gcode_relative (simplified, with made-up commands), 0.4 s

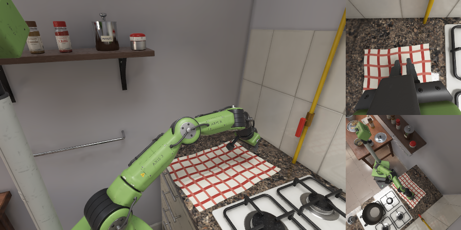R 572 -358 1012, 52 -32 -79, -52 -85 0, 19. Camera -227 -310 1518, 82 37 -43, 40 -91 0

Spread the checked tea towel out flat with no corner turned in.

G91 G1 X18.1 Y59.7 Z-1.9 A0.5 B0.5 C5.0 S8.8
